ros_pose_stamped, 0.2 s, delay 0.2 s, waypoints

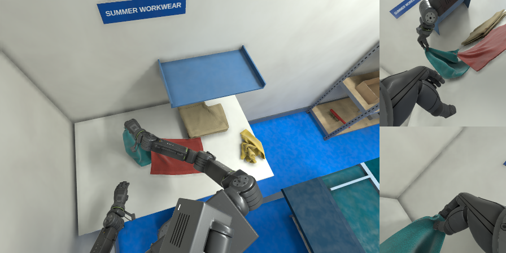R 700 -17 231, 61 9 -79, 78 11 62, 1, tips 14 25 106, 18 39 105, 6 39 105, -11 38 102, -23 47 92. L 437 159 92, 35 -24 -91, -74 53 -42, 53, tips 13 -7 104, 17 -72 105, 3 -72 105, -10 -73 102, -23 -74 92. Base. Camera 119 49 1214, 35 -32 -88, -59 -80 6
right_pose: {position: {x: 0.6998, y: -0.0167, z: 0.2312}, orientation: {x: 0.619, y: 0.714, z: 0.247, w: 0.212}}
right_gripper: {position: 0.0010}
right_thumb: {thumb_x: 0.0142, thumb_y: 0.0252, thumb_z: 0.1055}
right_index: {index_x: 0.0183, index_y: 0.0390, index_z: 0.1045}
right_middle: {middle_x: 0.0063, middle_y: 0.0385, middle_z: 0.1053}
right_ring: {ring_x: -0.0106, ring_y: 0.0376, ring_z: 0.1024}
right_little: {little_x: -0.0228, little_y: 0.0467, little_z: 0.0916}
left_pose: {position: {x: 0.4367, y: 0.1585, z: 0.0924}, orientation: {x: -0.446, y: 0.868, z: -0.192, w: 0.101}}
left_gripper: {position: 0.0530}
left_thumb: {thumb_x: 0.0129, thumb_y: -0.0066, thumb_z: 0.1043}
left_index: {index_x: 0.0174, index_y: -0.0720, index_z: 0.1052}
left_middle: {middle_x: 0.0030, middle_y: -0.0723, middle_z: 0.1051}
left_ring: {ring_x: -0.0104, ring_y: -0.0725, ring_z: 0.1018}
left_little: {little_x: -0.0231, little_y: -0.0742, little_z: 0.0916}
base: {forward: 0.0000, left: 0.0000, turn_left: 0.000}

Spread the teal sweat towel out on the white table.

right_pose: {position: {x: 0.7007, y: -0.0168, z: 0.2316}, orientation: {x: 0.619, y: 0.714, z: 0.248, w: 0.212}}
right_gripper: {position: 0.0000}
right_thumb: {thumb_x: 0.0149, thumb_y: 0.0521, thumb_z: 0.0954}
right_index: {index_x: 0.0154, index_y: 0.0263, index_z: 0.0983}
right_middle: {middle_x: 0.0043, middle_y: 0.0313, middle_z: 0.1018}
right_ring: {ring_x: -0.0106, ring_y: 0.0377, ring_z: 0.1024}
right_little: {little_x: -0.0227, little_y: 0.0463, little_z: 0.0910}
left_pose: {position: {x: 0.4362, y: 0.1596, z: 0.0920}, orientation: {x: -0.439, y: 0.872, z: -0.193, w: 0.099}}
left_gripper: {position: 0.0538}
left_middle: {middle_x: 0.0037, middle_y: -0.0729, middle_z: 0.1048}
left_ring: {ring_x: -0.0109, ring_y: -0.0732, ring_z: 0.1023}
left_little: {little_x: -0.0230, little_y: -0.0741, little_z: 0.0913}
base: {forward: 0.0000, left: -0.0002, turn_left: 0.000}
